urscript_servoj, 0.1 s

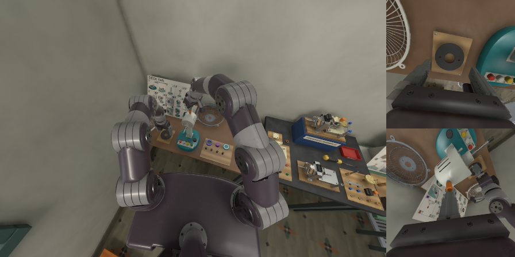R joints -28 39 14 72 12 37 -29, 547 98 312, 23 26 -94, -75 66 0, 0. L joints 12 52 40 59 0 31 156, 497 283 80, -1 0 -100, -21 -98 1, 94. Torso joints 798. Base. Camera 14 10 901, 54 7 -84, 12 -99 0
servoj([-0.4846, 0.6887, 0.2430, 1.2504, 0.2070, 0.6387, -0.5101]) # right
rq_move(255) # right
servoj([0.2106, 0.8994, 0.6917, 1.0267, 0.0005, 0.5350, 2.7214]) # left
rq_move(1) # left
set_torso([0.798])
set_base([0.000, 0.000, 0.0000])

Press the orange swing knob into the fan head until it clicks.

set_base([0.000, 0.000, 0.0001])
